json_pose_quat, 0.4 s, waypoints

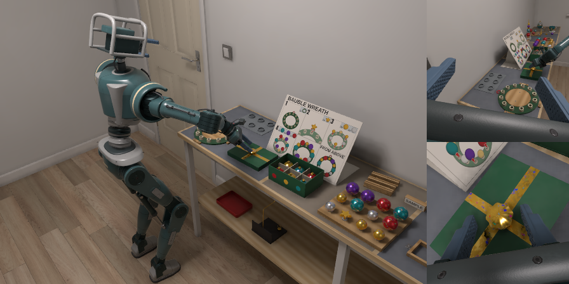R 440 -423 886, 54 -44 -72, -63 -78 0, 60. L 323 264 1254, 51 -86 -7, -83 -46 -32, 110. Base. Camera -605 -1640 1915, 48 70 -53, 80 -59 -6
{"right": {"position": [0.440, -0.423, 0.886], "rotation": [0.125, 0.873, -0.309, 0.356], "gripper": 0.060}, "left": {"position": [0.323, 0.264, 1.254], "rotation": [0.238, 0.568, -0.461, 0.639], "gripper": 0.110}, "base": [0.000, 0.000, 0.000]}

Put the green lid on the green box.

{"right": {"position": [0.452, -0.432, 0.864], "rotation": [0.124, 0.873, -0.308, 0.356]}, "left": {"position": [0.324, 0.264, 1.253]}}
